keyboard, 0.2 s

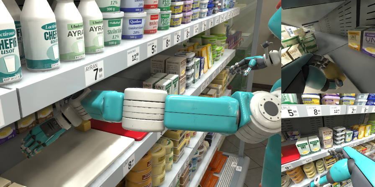R 324 271 960, -78 57 -26, -31 1 95, 63, tips 10 -8 81, 14 69 82, 3 70 83, -8 70 80, -19 69 68. L -262 354 626, -61 76 23, 49 12 86, 35, tips 10 -4 83, 13 -49 83, 2 -50 82, -9 -50 80, -18 -58 72. Camera 421, 0 34 94, 100 0 0

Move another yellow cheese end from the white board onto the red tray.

L> w1 x15 index 0 1 0 middle 0 1 0 little 0 1 0
